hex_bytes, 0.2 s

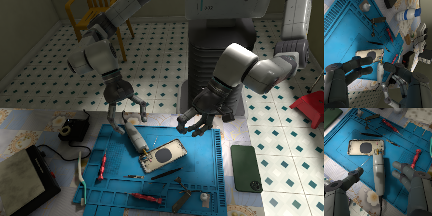R -143 534 431, 27 84 -47, -87 0 -50, 66, tips 0 -42 146, 12 41 147, -12 41 147. L 31 501 358, -54 78 -32, -67 -63 -39, 20, tips 0 19 129, 12 -18 131, -12 -18 131. Camera 632, -6 73 68, 100 8 0

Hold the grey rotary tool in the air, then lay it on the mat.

8017FF8008008008007A68008008008008008008008008008017FF800800800800D5C800800800800800800800800800
